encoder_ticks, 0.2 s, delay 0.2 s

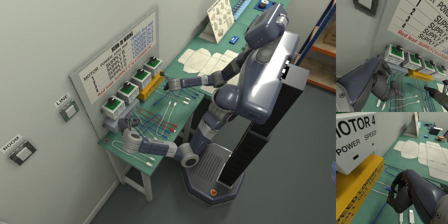R joints -7 31 -44 73 -21 -101 141, 534 -70 87, 48 10 -87, 4 -100 -9, 0, tips 18 36 106, 19 55 108, 6 45 62, -10 43 56, -22 42 51. L joints 65 38 -22 86 72 -99 26, 473 361 291, 10 -87 -48, -93 -25 26, 10, tips 17 -29 106, 18 -65 108, 6 -43 75, -10 -40 66, -21 -39 60. Torso joints 666. Base. Camera 17 817 1216, 28 -51 -81, -86 -51 2
1966,2403,1551,2873,1815,897,3652,0,18,36,106,19,55,108,6,45,62,-10,43,56,-22,42,51,2786,2479,1799,3032,2868,924,2344,10,17,-29,106,18,-65,108,6,-43,75,-10,-40,66,-21,-39,60,666,0,0,2048

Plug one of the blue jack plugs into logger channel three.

1950,2431,1573,2817,1835,907,3674,0,19,42,103,20,50,105,6,45,62,-10,43,56,-21,41,51,2786,2479,1800,3032,2869,923,2344,10,17,-29,105,17,-65,108,6,-43,74,-10,-41,66,-21,-39,60,666,0,0,2048
